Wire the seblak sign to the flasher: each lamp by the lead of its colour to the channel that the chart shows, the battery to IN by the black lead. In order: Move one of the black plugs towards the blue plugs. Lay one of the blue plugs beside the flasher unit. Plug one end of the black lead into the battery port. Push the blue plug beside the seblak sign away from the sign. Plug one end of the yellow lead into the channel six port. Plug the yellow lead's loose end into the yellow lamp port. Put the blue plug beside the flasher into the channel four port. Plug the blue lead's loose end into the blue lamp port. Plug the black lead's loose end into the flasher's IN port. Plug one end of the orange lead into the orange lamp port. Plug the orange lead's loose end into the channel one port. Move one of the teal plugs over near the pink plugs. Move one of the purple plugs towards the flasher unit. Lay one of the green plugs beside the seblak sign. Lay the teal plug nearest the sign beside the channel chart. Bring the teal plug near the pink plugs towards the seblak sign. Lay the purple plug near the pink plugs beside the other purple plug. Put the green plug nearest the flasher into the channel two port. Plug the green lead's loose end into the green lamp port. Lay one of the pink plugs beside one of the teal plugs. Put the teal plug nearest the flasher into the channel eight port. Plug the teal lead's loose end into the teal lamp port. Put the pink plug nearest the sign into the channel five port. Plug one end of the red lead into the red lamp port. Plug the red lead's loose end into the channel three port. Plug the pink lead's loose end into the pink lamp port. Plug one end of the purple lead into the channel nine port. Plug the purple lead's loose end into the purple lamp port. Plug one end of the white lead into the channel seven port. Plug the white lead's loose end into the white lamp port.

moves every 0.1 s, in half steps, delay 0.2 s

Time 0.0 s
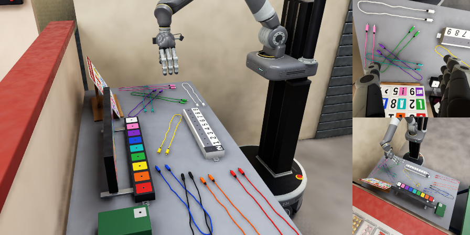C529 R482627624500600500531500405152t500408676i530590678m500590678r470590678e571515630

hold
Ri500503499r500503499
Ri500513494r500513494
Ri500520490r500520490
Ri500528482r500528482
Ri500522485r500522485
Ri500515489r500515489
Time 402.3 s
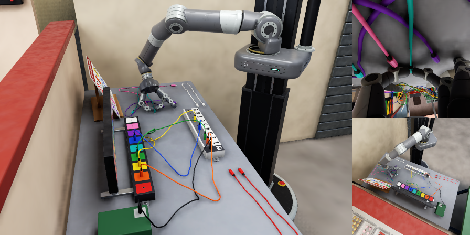C529 R466683601523579443597484517004t500485659i530609669m500512661r470603673e498562585

Rr500497501
R499502498
R499500498r500496501
R499492498
R499478498
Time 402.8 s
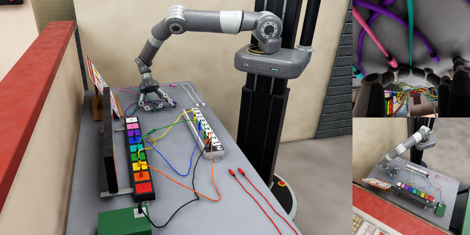C529 R466683601523579443597483517004t500485659i530608670m500512661r470599674e498562585

R500454500
R503430501
R502412499
R503404497503500501500i500498501r500500501
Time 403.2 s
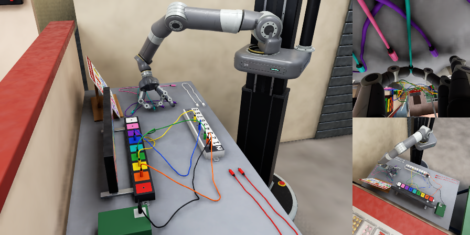C529 R466675601522579443597484517004t500485659i530602674m500512661r470595676e499554584

R511402491515498504500
R524406485528498509500
R533430476536496512500e549396395
R539456474541496513500e556416390
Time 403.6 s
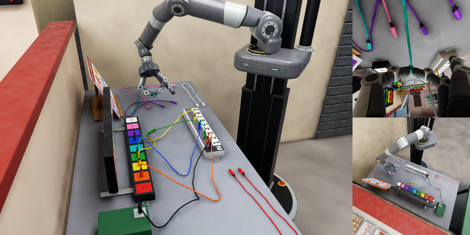C529 R468654600519584449598487516004t500485659i530600674m500512661r470595676e505532571

R540470476541496513500e561436383
R544482471538496511500e565452386
R550490469538496511500
R554494469535496510500
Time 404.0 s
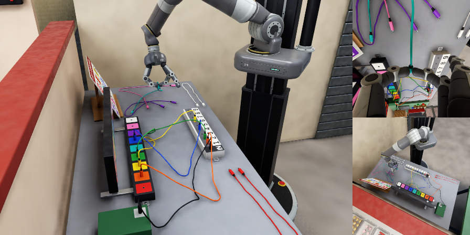C529 R476645595510597476599493515004t500485659i530600674m500512661r470595677e518516547

R558498468535496509500
R561500464535496509500
R559502465533496509500
R557502466532496508500
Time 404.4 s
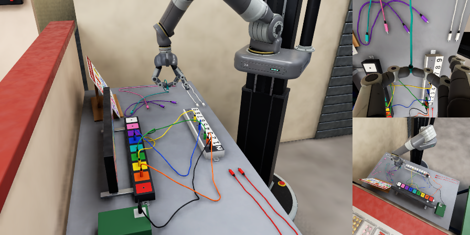C529 R489644589502600502599497516004t500485659i530600674m500512661r470595677e536511524

R554502469534496507500
R547502472536496506500
R541502475536496508500
R540504476538496507500
